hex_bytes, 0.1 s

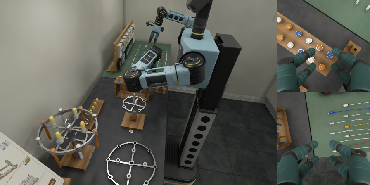R 138 506 1339, -19 98 5, 27 0 96, 22, tips 18 -19 131, 19 19 131, -19 19 131, -19 -19 131. L 81 633 1038, -17 92 36, 91 1 41, 33, tips 19 24 131, 19 -24 131, -19 -25 131, -19 24 131. Base. Camera 854, 3 61 79, 100 -4 0

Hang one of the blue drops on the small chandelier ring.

800800800800800800CD680080080080080080080080080080080080081982882A801809813B56800800800800800800800800800800800800800800800
